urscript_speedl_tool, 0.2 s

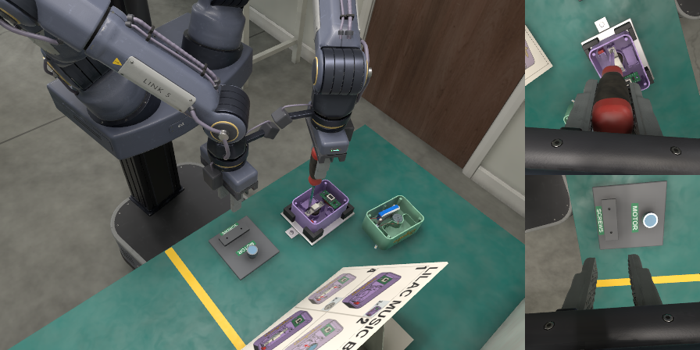R -39 662 472, 0 100 1, 64 1 -77, 30. L 132 614 521, 0 100 0, -15 0 99, 29. Base. Camera 1624, 3 78 63, 100 -4 0

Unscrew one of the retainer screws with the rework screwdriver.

speedl(in_tool([0.000, 0.000, 0.000, 0.00, 0.00, 0.00]), a=5) # right
rq_move(185) # right
speedl(in_tool([0.001, 0.003, 0.002, 0.03, 0.01, 2.25]), a=5) # left
rq_move(255) # left
set_base([0.000, 0.000, 0.00])
